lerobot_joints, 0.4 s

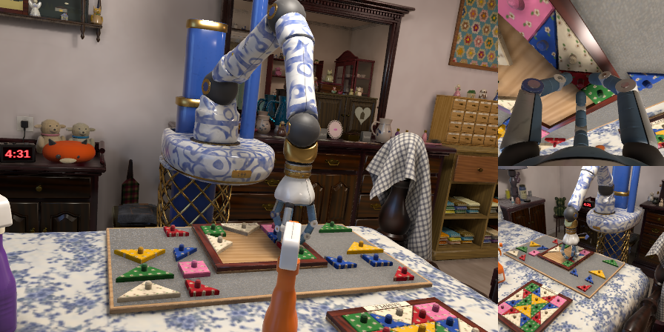R joints -18 49 -15 102 21 32 -29, 528 55 44, 1 0 -100, 95 33 1, 30, tips 0 -24 147, 19 11 146, -19 11 146. Torso joints 470. Base. Camera 1343 -388 388, -91 36 -20, 35 93 10
{"j1.pos": -17.9, "j2.pos": 49.0, "j3.pos": -14.7, "j4.pos": 101.7, "j5.pos": 21.4, "j6.pos": 31.7, "j7.pos": -29.3, "grip.pos": 21, "thumb_x.pos": 0.0, "thumb_y.pos": -24.0, "thumb_z.pos": 146.5, "index_x.pos": 19.3, "index_y.pos": 11.2, "index_z.pos": 146.1, "middle_x.pos": -19.4, "middle_y.pos": 11.1, "middle_z.pos": 146.0, "t1.pos": 470.3, "forward.pos": 0.0, "left.pos": 0.0, "turn_left.pos": 0.0}

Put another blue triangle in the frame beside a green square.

{"j1.pos": -18.3, "j2.pos": 48.6, "j3.pos": -15.2, "j4.pos": 101.8, "j5.pos": 21.8, "j6.pos": 32.2, "j7.pos": -29.6, "grip.pos": 25, "thumb_x.pos": 0.0, "thumb_y.pos": -25.2, "thumb_z.pos": 146.6, "index_x.pos": 22.2, "index_y.pos": 13.2, "index_z.pos": 146.4, "middle_x.pos": -22.4, "middle_y.pos": 13.1, "middle_z.pos": 146.3, "t1.pos": 470.3, "forward.pos": -0.1, "left.pos": 0.1, "turn_left.pos": 0.0}
